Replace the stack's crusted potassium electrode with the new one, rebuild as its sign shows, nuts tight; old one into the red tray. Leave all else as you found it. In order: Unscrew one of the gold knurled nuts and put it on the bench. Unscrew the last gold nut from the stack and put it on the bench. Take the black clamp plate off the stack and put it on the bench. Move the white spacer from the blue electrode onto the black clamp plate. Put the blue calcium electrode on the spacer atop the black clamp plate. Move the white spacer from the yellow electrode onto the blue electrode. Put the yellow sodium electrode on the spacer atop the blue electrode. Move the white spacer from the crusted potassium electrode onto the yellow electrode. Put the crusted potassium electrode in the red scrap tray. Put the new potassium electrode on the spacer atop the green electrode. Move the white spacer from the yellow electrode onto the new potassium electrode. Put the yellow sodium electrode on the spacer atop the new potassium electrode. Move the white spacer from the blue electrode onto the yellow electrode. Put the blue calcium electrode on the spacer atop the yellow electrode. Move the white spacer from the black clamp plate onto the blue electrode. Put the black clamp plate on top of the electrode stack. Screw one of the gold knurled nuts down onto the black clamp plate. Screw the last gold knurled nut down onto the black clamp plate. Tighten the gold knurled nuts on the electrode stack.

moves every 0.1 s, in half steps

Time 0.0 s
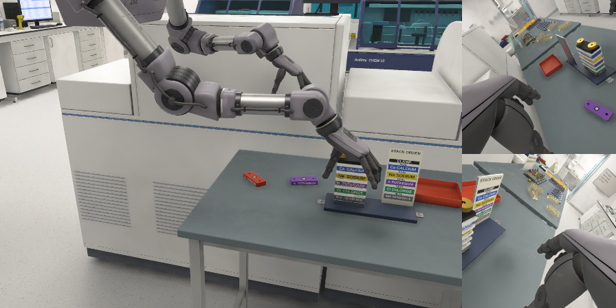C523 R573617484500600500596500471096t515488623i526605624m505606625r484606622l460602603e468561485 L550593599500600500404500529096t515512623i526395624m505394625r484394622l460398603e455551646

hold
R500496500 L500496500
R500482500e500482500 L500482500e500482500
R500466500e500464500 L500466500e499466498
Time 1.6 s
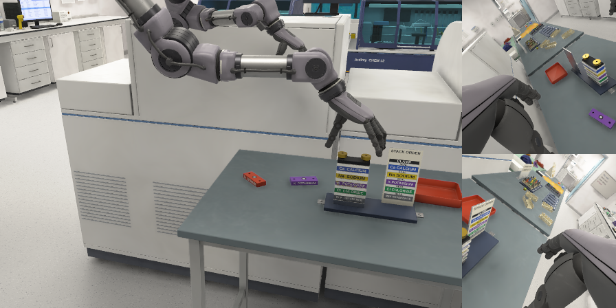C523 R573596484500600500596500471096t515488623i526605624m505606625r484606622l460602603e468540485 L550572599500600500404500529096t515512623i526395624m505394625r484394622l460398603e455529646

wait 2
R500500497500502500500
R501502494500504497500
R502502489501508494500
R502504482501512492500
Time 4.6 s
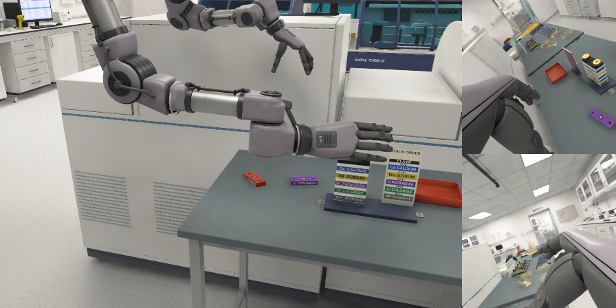C523 R569584463570538560571465439096t515488623i526605624m505606625r484606622l460602603e444551471 L550572599500600500404500529096t515512623i526395624m505394625r484394622l460398603e455529646

R442556511514462551500
R433562495512472562500
R427566480511484571500
R423566466506498574500
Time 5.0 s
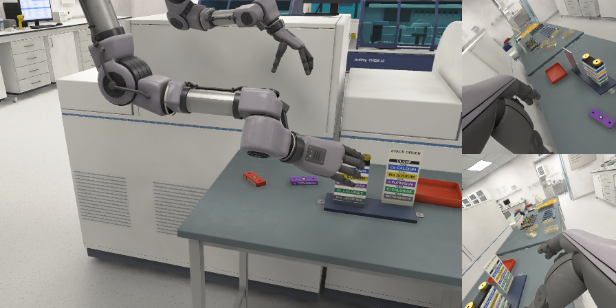C523 R554597464535553577589506455096t515488623i526605624m505606625r484606622l460602603e442552469 L550572599500600500404500530096t515512623i526395624m505394625r484394622l460398603e455529646

R417562448501510578500
R414554436496522578500
R410544424492534579500
R410534417487542575500
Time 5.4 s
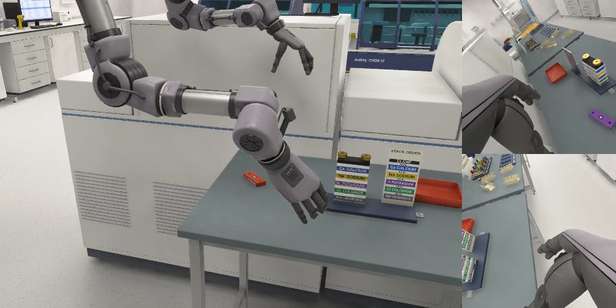C523 R535609451512567573565551443096t515488623i526605624m505606625r484606622l460602603e440552466 L550572599500600500404500530096t515512623i526395624m505394625r484394622l460398603e455529646

R413520414479548568500
R411508408473554563500
R414494412470558555500
R416484415466560549500
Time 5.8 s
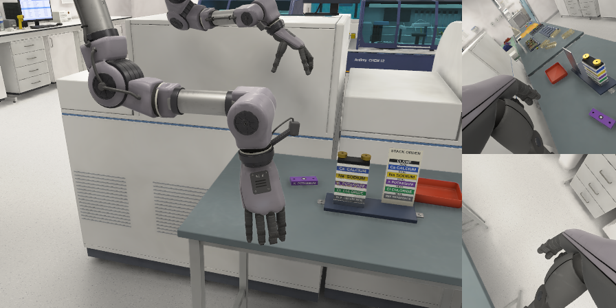C523 R516612432504581558511557419096t515488623i526605624m505606625r484606622l460602603e438552464 L550572599500600500404500530096t515512623i526395624m505394625r484394622l460398603e455529646

R423474422463558541500
R426466430462558536500
R431464436462554529500
R439468445463548521500
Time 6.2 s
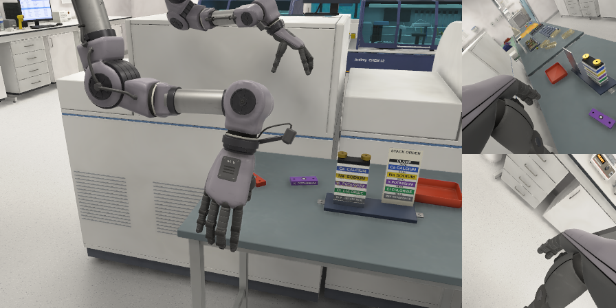C523 R499606416500594533463531412096t515488623i526605624m505606625r484606622l460602603e437552462 L550572599500600500404500530096t515512623i526395624m505394625r484394622l460398603e455529646

R446476455468542513500
R452482463471536508500
R459488470475530506500
R466490475478524503500
